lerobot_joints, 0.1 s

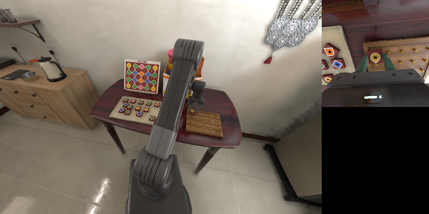R joints 30 54 78 0 48 -11, 508 -335 63, 0 0 -100, -33 -94 0, 43. Torso joints 470. Base. Camera -88 -11 733, 70 -8 -71, -11 -99 0
{"j1.pos": 30.0, "j2.pos": 53.9, "j3.pos": 77.9, "j4.pos": -0.2, "j5.pos": 48.0, "j6.pos": -10.8, "grip.pos": 40, "t1.pos": 470.0, "forward.pos": 0.0, "left.pos": 0.0, "turn_left.pos": 0.0}

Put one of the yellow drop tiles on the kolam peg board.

{"j1.pos": 30.0, "j2.pos": 54.4, "j3.pos": 77.9, "j4.pos": -0.2, "j5.pos": 47.4, "j6.pos": -10.7, "grip.pos": 31, "t1.pos": 470.0, "forward.pos": -0.2, "left.pos": -0.1, "turn_left.pos": 0.0}
